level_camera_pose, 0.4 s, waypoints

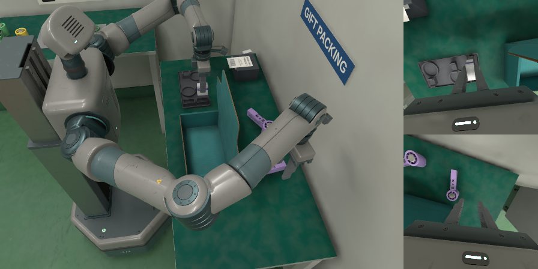R 249 767 452, 0 100 0, 28 -1 -96, 44. L 4 884 930, 0 100 0, 13 0 -99, 21. Base. Camera 977, 0 80 60, 100 0 0
R562692363500600500528499404044 L501721483500600500513500401021 B500500500

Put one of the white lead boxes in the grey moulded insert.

R562692363500600500528500404044 L501732482500600500513500401020
